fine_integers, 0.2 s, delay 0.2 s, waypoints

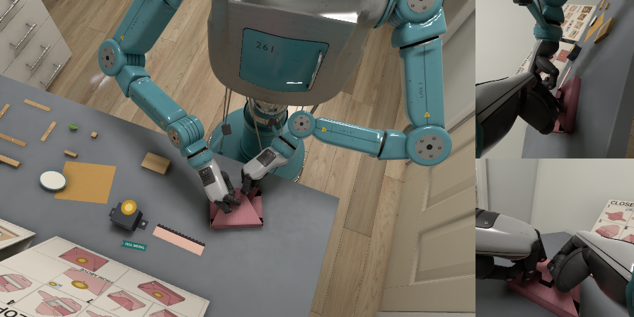R 465 -38 871, 11 58 -81, 92 25 31, 0, tips 21 44 80, 17 47 124, 6 44 74. L 425 -15 859, 48 -10 -87, -65 63 -43, 0, tips 21 -44 80, 19 -39 121, 6 -43 75. Base. Camera 718 -29 1733, -40 -3 -92, -19 98 5
46463,-3781,87114,-15732,-22760,-8275,0,2088,4371,8034,1737,4672,12416,644,4364,7408,42513,-1510,85857,-11238,24555,-4194,0,2114,-4363,8038,1915,-3935,12091,632,-4309,7450,0,0,0

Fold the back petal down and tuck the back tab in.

46591,-3784,86560,-15747,-22710,-8187,0,2143,4475,8113,1690,4674,12407,646,4363,7400,42500,-1517,85584,-11237,24564,-4168,0,2165,-4401,8012,1908,-3834,11990,604,-4378,7528,3,-7,0
